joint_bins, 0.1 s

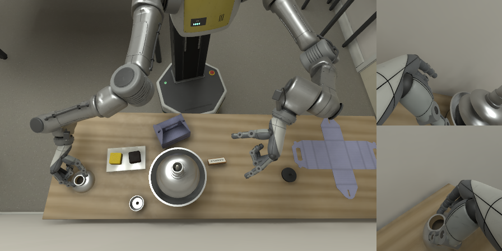R joints 86 31 128 82 -31 -72 -35, 631 -663 37, 70 38 -61, 44 -89 -6, 22, tips 14 22 134, 16 74 135, 7 47 74, -11 44 65. L joints 71 30 -37 76 -114 57 -111, 736 -95 263, -3 -79 -61, -100 -1 6, 73, tips 9 10 133, 16 -112 134, 7 -47 80, -11 -44 72. Torso joints 601. Camera 819 -304 845, -34 13 -93, 27 96 4

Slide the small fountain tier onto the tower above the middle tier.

129 128 128 128 128 128 128 18 128 128 128 128 128 128 128 128 127 128 128 128 128 128 128 128 128 128 128 181 128 128 128 128 128 128 128 128 128 128 128 128 128
